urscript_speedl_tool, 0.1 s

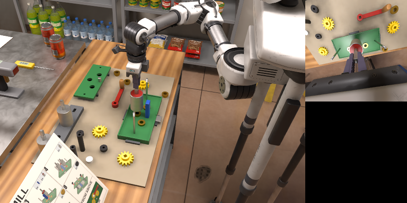R -42 737 890, 0 100 0, 22 0 97, 11. Base. Camera 938, 2 68 73, 100 -3 0

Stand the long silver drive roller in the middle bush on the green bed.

speedl(in_tool([0.001, 0.001, 0.015, 0.00, 0.00, 0.00]), a=5)
rq_move(254)
set_base([0.000, 0.000, 0.00])
